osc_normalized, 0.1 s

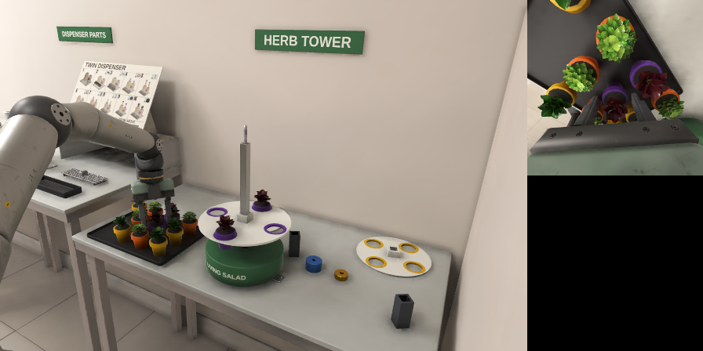R 621 250 52, -13 -17 -98, 79 -61 0, 59. Base. Camera -58 -470 560, 82 45 -35, 49 -87 2

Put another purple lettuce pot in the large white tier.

[0.000, 0.000, 0.003, 0.000, 0.000, 0.000, 0.24, 0.000, 0.000, 0.000]
